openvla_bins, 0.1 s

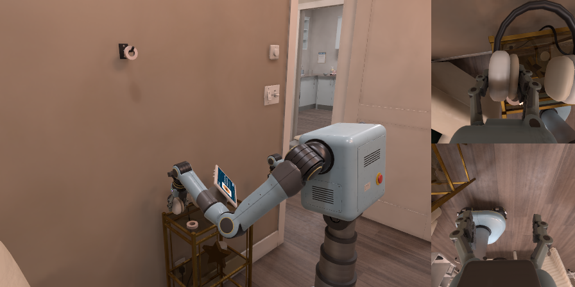R 359 319 1745, 9 98 20, 74 -20 64, 104. L -183 299 1384, -18 80 57, 85 -16 50, 50. Camera 1451, -1 -96 -29

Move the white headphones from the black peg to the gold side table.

128 128 128 128 128 128 255 129 136 131 128 128 128 91
